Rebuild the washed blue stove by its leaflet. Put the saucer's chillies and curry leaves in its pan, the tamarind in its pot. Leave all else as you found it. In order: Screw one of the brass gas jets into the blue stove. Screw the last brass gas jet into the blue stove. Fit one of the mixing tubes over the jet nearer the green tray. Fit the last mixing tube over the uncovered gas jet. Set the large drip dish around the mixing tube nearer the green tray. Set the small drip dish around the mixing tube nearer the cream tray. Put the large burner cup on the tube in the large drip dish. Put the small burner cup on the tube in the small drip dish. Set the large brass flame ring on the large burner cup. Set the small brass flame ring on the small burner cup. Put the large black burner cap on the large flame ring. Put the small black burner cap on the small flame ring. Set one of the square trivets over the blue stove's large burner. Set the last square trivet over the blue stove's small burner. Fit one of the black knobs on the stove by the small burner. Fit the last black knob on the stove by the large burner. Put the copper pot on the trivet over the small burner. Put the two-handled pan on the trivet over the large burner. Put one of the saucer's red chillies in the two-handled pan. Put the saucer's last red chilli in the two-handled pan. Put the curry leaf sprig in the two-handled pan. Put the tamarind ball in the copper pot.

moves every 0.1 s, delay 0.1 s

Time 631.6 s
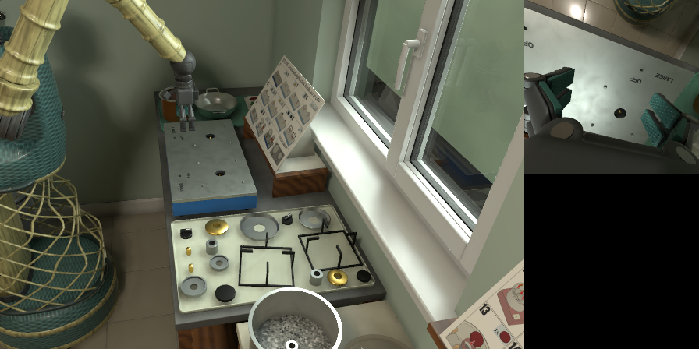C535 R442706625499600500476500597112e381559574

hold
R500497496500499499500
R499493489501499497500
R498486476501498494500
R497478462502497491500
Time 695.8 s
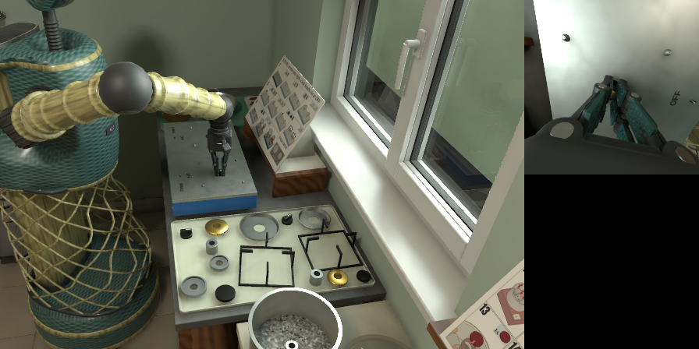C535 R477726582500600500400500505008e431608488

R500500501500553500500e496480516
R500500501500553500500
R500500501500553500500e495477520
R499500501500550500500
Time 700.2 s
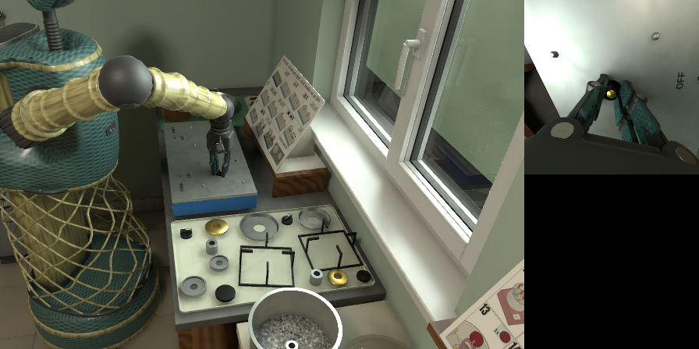C535 R477726582500600500400500504022e432610487

R500500501500445499500
R500500500500446500500e503519489
R500500500500446500500e503519489
R500501500500446500500e502517490
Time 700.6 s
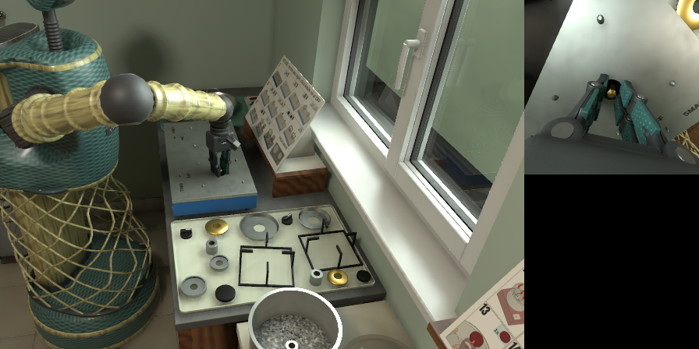C535 R477726582500600500428500431022e433618482

R500500500500446500500e502516492
R500500501500447500500e502516492
R500500500500449499500e502515494
R500500500500450499500
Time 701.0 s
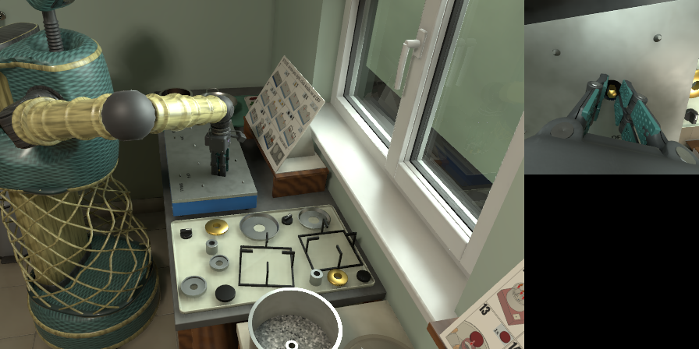C535 R477726582500600500489500401022e433623480

R500500500500466500500e501509496
R500500501500486500500
hold
R499500500500500500484
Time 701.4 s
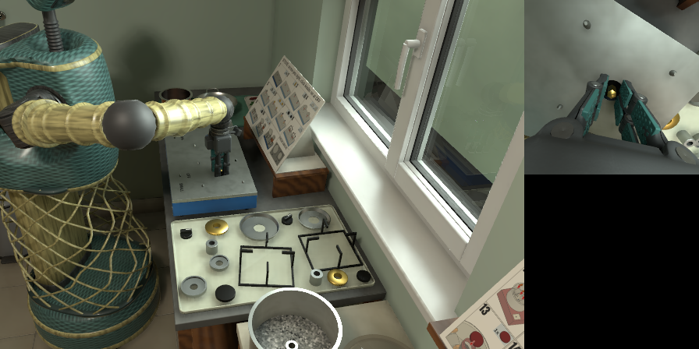C535 R477726582500600500538500408022e434627478

hold
hold
hold
hold
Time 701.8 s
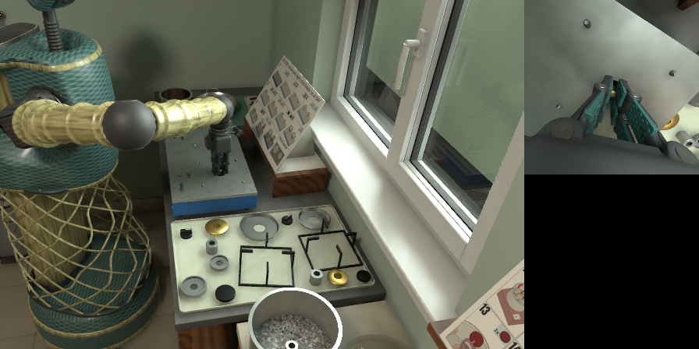C535 R477726582500600500538500408008e434627478

hold
R500500501500521500500e500495503
R500500501500543500500
R500500501500551500500e499487507
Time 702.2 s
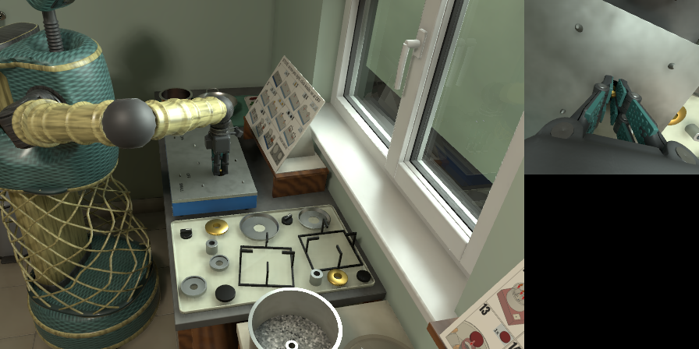C535 R477726582500600500518500402008e434626478

R500500501500552501500
R500500501500552501500e499487507
R500500501500554500500
R500500501500553500500e498485508
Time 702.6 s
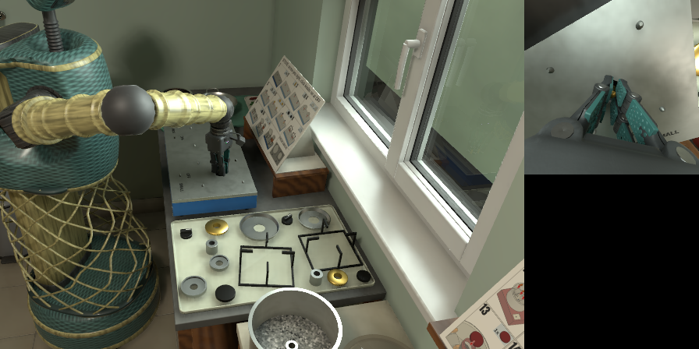C535 R477726582500600500436500423008e433618482

R500500501500553500500
R500500501500554500500e498484510
R500500501500553500500
R500500501500542500500
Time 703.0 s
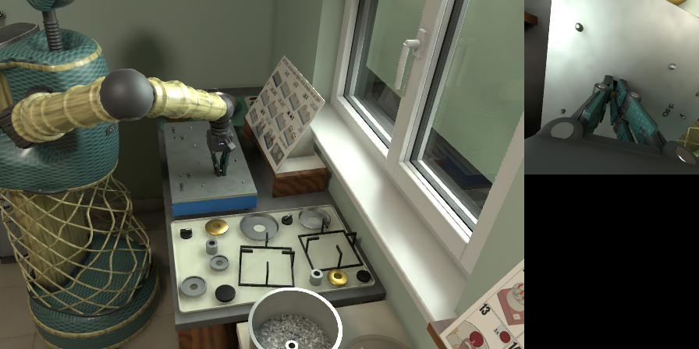C535 R477726582500600500400500491008e432611487

R500500501500529500500e498490507
R500500500500520500500
R500500500500518500500
R500500500500518500500
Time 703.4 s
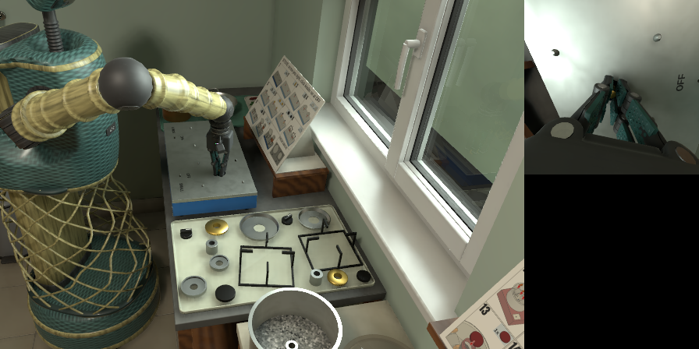C535 R477726582500600499404500528008e431607490

R500500501500518500500e499495503
R500500501500529500500
R500500501500544500500e497483513
R500500501500552500500
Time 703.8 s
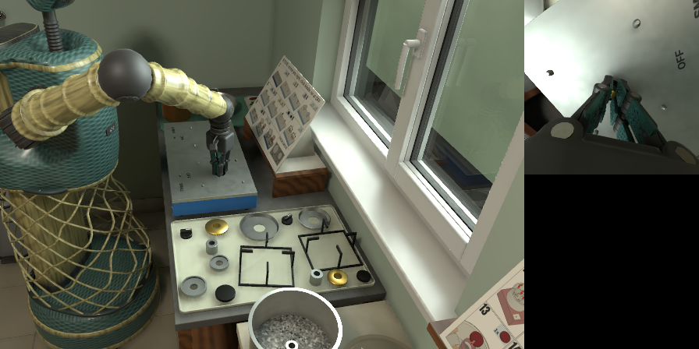C535 R477726582500600499426500567008e430602494

R500500501501553500500e495477520
R499500501501554500500e495477522
R499500501500555500500
R499500501500554501500e494475529
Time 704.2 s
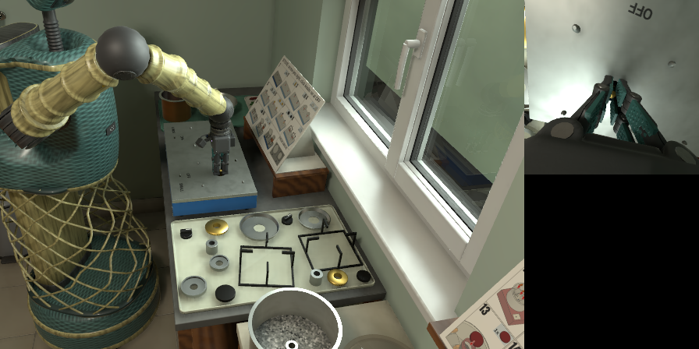C535 R477726582500600500496500600008e428592504

R499500501500554501500e493477529
R499500501500554500500e493476533
R499500501500554500500
R499500501500554500500e492477540
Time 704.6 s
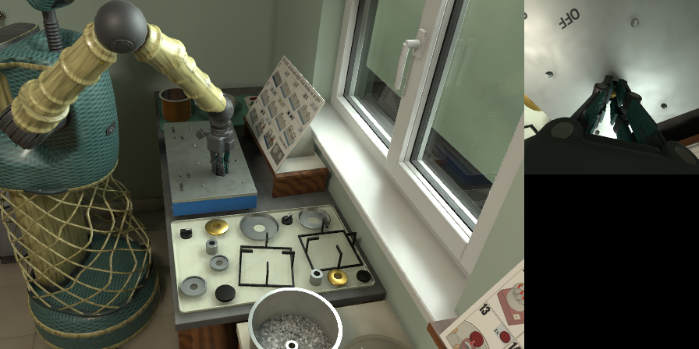C535 R477726582500600500562500579008e426584514

R499500502500554501500
R499500502500554501500e491480544
R499500502500553500500e491482545
R499500502499536500500
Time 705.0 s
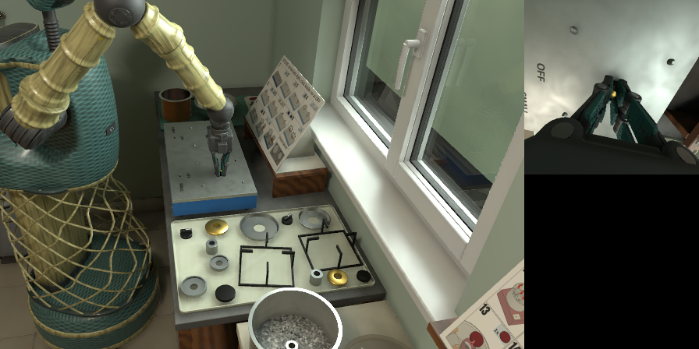C535 R477726582500600501599500510008e422575531

hold
R499500502500502500500
hold
R499500502500498500514
